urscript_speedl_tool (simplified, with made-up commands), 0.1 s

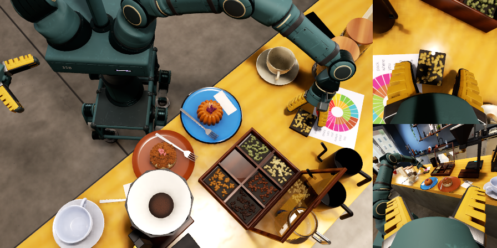R -386 733 385, 96 19 -21, -25 21 -95, 87. L 385 959 400, -24 88 -40, -86 0 51, 73. Camera 1002, 1 93 36, 100 -1 0

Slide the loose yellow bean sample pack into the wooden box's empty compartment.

right: speedl(in_tool([0.000, 0.000, 0.000, 0.00, 0.00, 0.00]), a=5)
right: rq_move(1)
left: speedl(in_tool([0.006, -0.026, 0.056, 0.05, 0.05, 0.07]), a=5)
left: rq_move(45)
